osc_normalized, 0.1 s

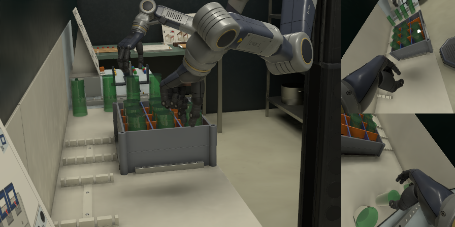R 516 -316 178, 0 0 -100, 77 64 0, 61, tips 15 9 125, 24 85 125, 6 85 125, -10 40 66, -22 39 59. L 465 455 192, 0 0 -100, -42 91 0, 5, tips 15 -32 124, 16 -61 125, 6 -43 74, -10 -40 66, -21 -39 60. Base. Camera 653 1382 475, -15 -95 -27, -99 17 -3

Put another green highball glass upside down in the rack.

[0.002, -0.027, -0.028, 0.000, 0.000, 0.000, -0.27, 0.000, 0.000, 0.000, 0.000, 0.000, 0.000, 0.000, 0.000, 0.000, 0.000, 0.000, 0.000, 0.000, 0.000, 0.000, 0.000, -0.002, 0.001, 0.000, 0.000, 0.000, 0.89, 0.000, 0.000, 0.000, 0.000, 0.000, 0.000, 0.000, 0.000, 0.000, 0.000, 0.000, 0.000, 0.000, 0.000, 0.000, 0.000, 0.000, 0.000]
